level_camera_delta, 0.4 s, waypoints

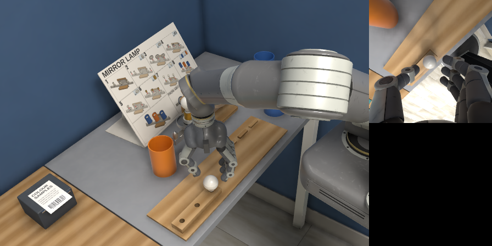R -4 829 831, 4 100 1, 100 -4 1, 53, tips 0 -39 176, 30 37 178, 0 37 178, -30 37 178. Base. Camera 948, -6 62 78, 100 9 0

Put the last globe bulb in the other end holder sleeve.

R500552501499500501501t500500500i500500500m500500500r500500500 B500500500
